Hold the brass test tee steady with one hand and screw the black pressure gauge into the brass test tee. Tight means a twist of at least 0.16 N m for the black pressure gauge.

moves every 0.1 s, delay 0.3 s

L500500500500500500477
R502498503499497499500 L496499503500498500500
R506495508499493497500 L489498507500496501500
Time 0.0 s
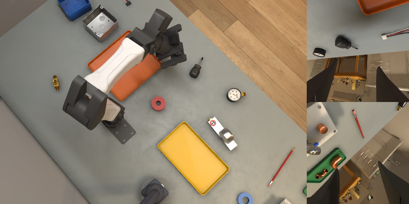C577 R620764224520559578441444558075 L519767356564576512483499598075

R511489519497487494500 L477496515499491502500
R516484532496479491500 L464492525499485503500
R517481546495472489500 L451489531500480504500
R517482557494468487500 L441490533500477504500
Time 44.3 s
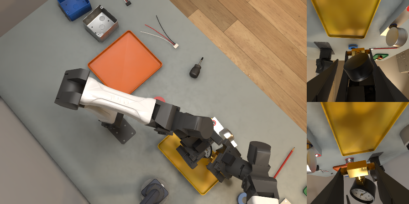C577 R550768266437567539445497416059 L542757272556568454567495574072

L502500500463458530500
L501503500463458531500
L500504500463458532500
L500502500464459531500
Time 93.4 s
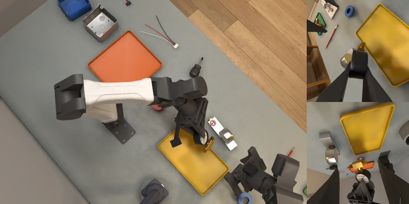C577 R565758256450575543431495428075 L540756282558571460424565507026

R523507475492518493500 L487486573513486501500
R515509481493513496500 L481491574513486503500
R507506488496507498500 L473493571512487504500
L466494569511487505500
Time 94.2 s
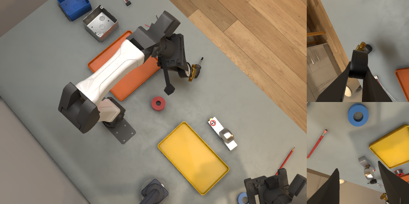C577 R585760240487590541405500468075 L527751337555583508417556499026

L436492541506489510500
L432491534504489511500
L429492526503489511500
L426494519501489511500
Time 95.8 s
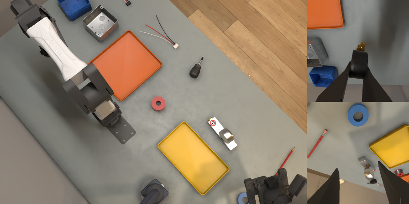C577 R585760240487590541405500468075 L420756349490599514414499449026

L491516486493498495500
L497512493495499495500
hold
hold
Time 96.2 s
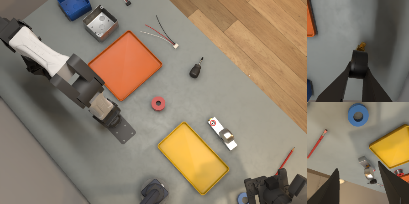C577 R585760240487590541405500468075 L410764337495600501417497444026

L499500498
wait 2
L500504498
L500509498
L500515498
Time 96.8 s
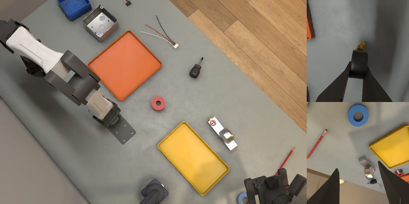C577 R585760240487590541405500468075 L410767336499600498417498444026

L499518498
L499517498
L500515498
L500511498
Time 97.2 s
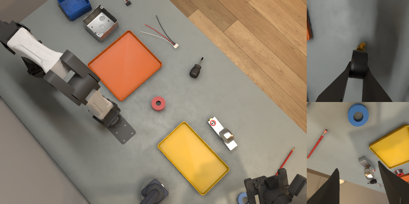C577 R585760240487590541405500468075 L410769336499600498417498444026

L501507498
L501506498
hold
hold
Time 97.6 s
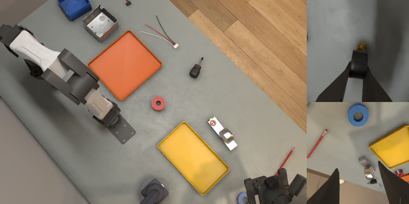C577 R585760240487590541405500468075 L410774336498600498417498444026

L501506498498500499540
L501504498499500499540
L500499498499500500540
L500491499500500501523
L501477500501500503500
L502464503504500507500
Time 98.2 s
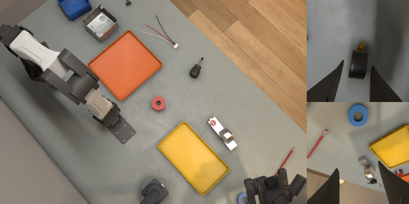C577 R585760240487590541405500468075 L410774336498600498417498444063

L508457508507500512500
L518456512510500515500
L527461515511500516500
L530468515511499516500
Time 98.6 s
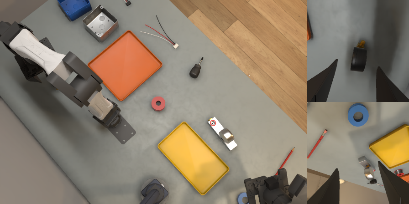C577 R585760240487590541405500468075 L411766337494600500418495444075

L528477513508500513500
L521486509505500509500
L512494504
L505498500501499502500
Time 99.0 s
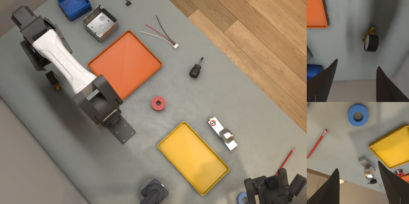C577 R585760240487590541405500468075 L421752343473595515419486442075

L502500499
hold
hold
hold
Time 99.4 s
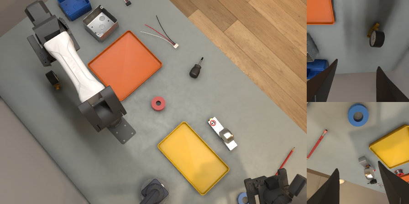C577 R585760240487590541405500468075 L425750345468593518420483442075

hold
hold
hold
hold
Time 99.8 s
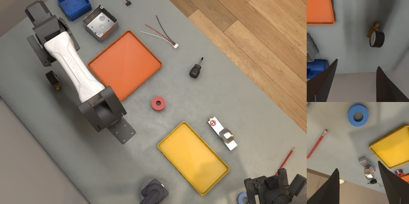C577 R585760240487590541405500468075 L425750346468593518420484442075

hold
hold
hold
hold
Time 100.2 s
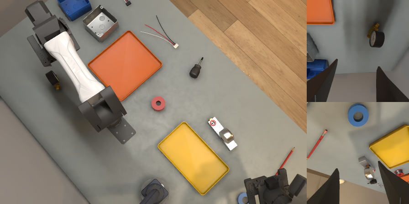C577 R585760240487590541405500468075 L425750346468593518420484442075

done
